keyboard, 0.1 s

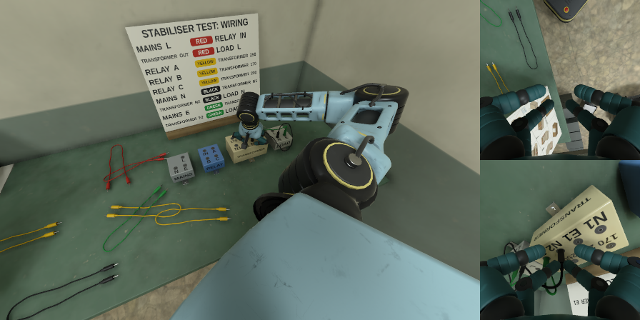R 49 517 536, 9 93 35, -96 -2 30, 33, tips 19 -24 109, 19 24 109, -19 12 129, -19 -7 128. L -522 286 -135, 0 100 0, 17 0 -99, 32, tips 19 24 109, 19 -24 109, -19 -17 131, -19 16 131. Base. Head -57 50. Camera 618, 0 77 64, 100 0 0

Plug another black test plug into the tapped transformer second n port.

R> ring 0 0 -1
